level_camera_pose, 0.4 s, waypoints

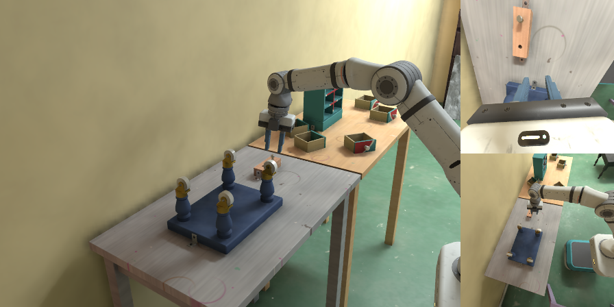R 122 571 1278, -11 99 2, 92 11 -38, 33. Camera 710, -2 42 91, 100 4 0
R530643570489599502592511462033

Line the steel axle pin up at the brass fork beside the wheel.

R531648586505590542597507475033
